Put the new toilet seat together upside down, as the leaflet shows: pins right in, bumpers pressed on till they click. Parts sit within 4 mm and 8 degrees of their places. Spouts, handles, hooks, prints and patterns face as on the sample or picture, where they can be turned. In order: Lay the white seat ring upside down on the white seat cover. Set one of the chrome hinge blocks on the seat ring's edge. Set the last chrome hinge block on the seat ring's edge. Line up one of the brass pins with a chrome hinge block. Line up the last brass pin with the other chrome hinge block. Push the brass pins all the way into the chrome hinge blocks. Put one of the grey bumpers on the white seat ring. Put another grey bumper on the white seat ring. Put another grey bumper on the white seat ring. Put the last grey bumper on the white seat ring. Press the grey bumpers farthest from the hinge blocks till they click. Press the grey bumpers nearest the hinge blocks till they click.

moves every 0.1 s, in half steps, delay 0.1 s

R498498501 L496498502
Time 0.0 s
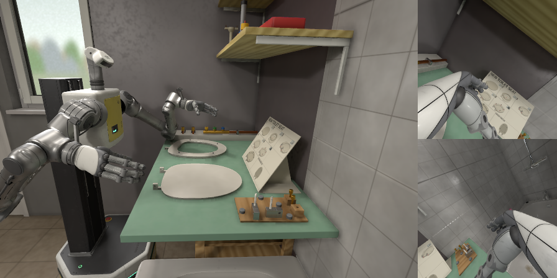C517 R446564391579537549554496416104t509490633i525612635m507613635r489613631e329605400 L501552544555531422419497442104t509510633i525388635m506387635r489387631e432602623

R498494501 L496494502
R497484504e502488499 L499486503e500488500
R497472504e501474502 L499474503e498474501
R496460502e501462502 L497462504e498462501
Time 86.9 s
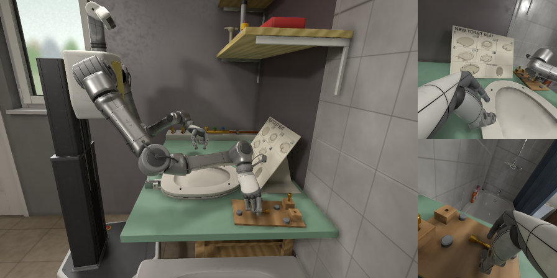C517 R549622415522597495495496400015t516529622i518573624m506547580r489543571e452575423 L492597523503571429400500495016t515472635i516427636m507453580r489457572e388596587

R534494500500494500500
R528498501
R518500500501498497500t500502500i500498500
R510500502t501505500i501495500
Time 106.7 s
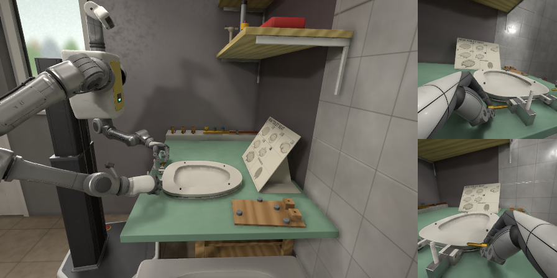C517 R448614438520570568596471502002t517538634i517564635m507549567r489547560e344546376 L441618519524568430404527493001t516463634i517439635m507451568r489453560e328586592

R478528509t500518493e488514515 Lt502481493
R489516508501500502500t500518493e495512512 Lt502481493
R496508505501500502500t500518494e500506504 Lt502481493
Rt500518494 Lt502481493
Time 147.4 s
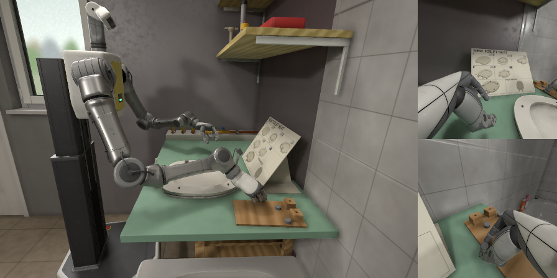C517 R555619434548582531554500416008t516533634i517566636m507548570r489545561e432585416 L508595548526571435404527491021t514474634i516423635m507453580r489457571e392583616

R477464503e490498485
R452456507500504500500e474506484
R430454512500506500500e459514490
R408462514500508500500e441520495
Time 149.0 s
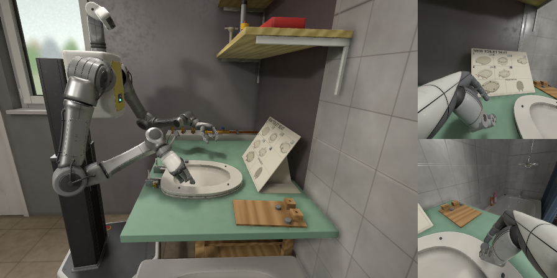C517 R482606445554582518532500405008t516533634i517566636m507549568r489546561e374594421 L508595548526571435404527491021t514474634i516423635m507453580r489457571e392583616

R450522508500504500500
R471518504
R486512503
R496506500
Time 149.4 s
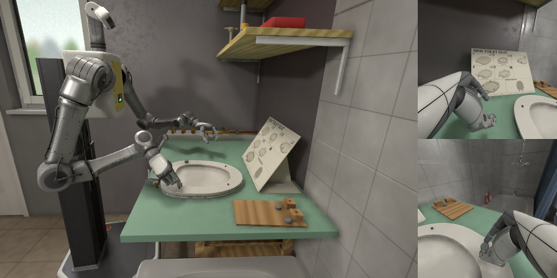C517 R471611447555582516528500404008t516533634i517566636m507549568r489546561e362591423 L508595548526571435404527491021t514474634i516423635m507453580r489457571e392583616

R497502499
hold
hold
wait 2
R499500498
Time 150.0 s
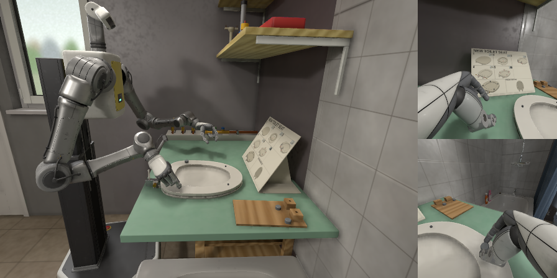C517 R470612447555582516528500404008t516533634i517566636m507549568r489546561e361591423 L508595548526571435404527491021t514474634i516423635m507453580r489457571e392583616

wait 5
R500502500
R498504501
R498504501
R497506499
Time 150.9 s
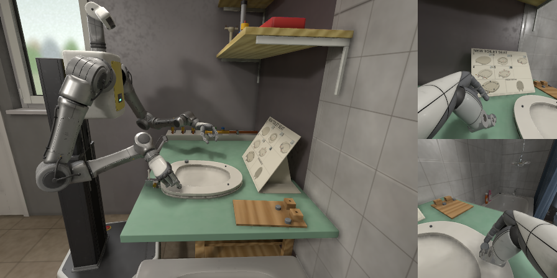C517 R471612448555582516528500404008t516533634i517566636m507549568r489546561e361591423 L508595548526571435404527491021t514474634i516423635m507453580r489457571e392583616

hold
R499504498t501506499i501494499
R499504498t500502500i500498500
Rt500500499i500501500
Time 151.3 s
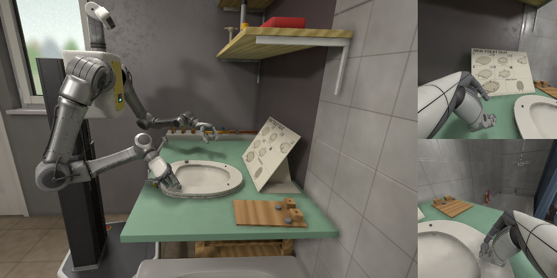C517 R470613448555582516528500404008t516533634i517566636m507549568r489546561e360591423 L508595548526571435404527491021t514474634i516423635m507453580r489457571e392583616

Rt500500499
Rt500499500i500501500
Ri500501499
Rt500497500i500503499
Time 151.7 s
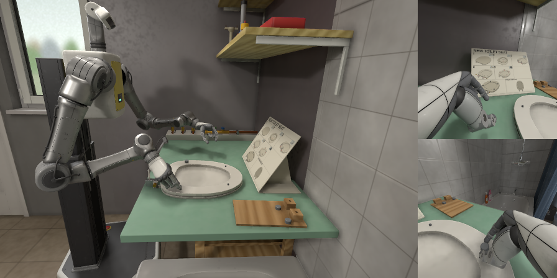C517 R470614448555582516528500404011t515531634i517567636m507549568r489546561e360591423 L508595548526571435404527491021t514474634i516423635m507453580r489457571e392583616

Rt499494500i499508500m500499503r500499503
Rm500498505r500499506
Rt500497500m500498508
Rt500501500i500501500m499499508r501499506
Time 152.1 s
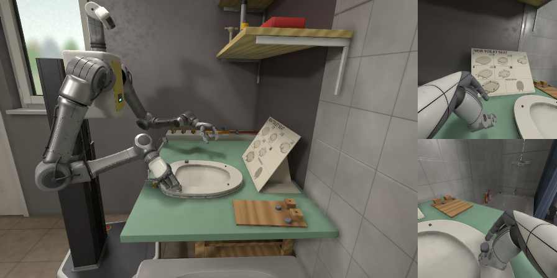C517 R470614447555582516528500404019t514526634i516575636m507547572r489545565e360591423 L508595548526571435404527491021t514474634i516423635m507453580r489457571e392583616

Rt500501500m499500503r501499505
R496494497m500500502
R495488496m500500502
R501478488e508498489
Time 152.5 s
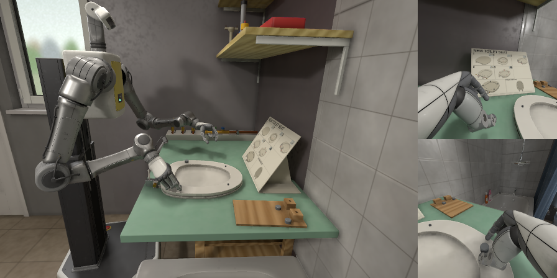C517 R470613447555582516528500404018t515527634i516575636m507546577r490544571e360591423 L508595548526571435404527491021t514474634i516423635m507453580r489457571e392583616

R512470480502498499500i500499500m500501502r500500501e520500483
R535466468501496502500t500501500e542504476
R559468458500494500500e563508469
R581474451500494500500i500499500e579506461
